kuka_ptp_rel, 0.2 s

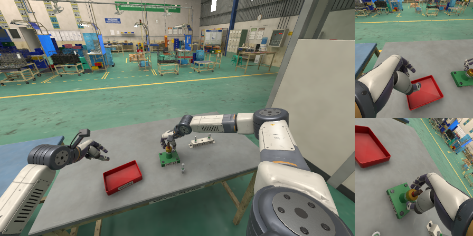R joints 82 72 -100 94 75 -36 18, 577 -414 92, -1 0 -100, 98 19 -1, 42, tips 15 18 124, 24 75 125, 6 75 125, -10 40 66, -22 39 59. L joints 57 5 -49 75 45 -62 50, 656 -119 188, -10 -56 -82, -98 19 0, 21, tips 15 -22 124, 15 -72 126, 6 -43 74, -10 -40 67, -21 -39 60. Torso joints 759. Base. Camera 117 -61 643, 63 -58 -52, -67 -74 0

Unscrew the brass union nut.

R: PTP_REL {A1 -0.93, A2 -0.71, A3 1.06, A4 3.32, A5 -13.79, A6 -6.71, A7 23.44}
R: GRIP(41.9)
L: PTP_REL {A1 0.05, A2 -0.06, A3 -0.02, A4 -0.08, A5 -0.02, A6 -0.01, A7 0.00}
L: GRIP(21.0)
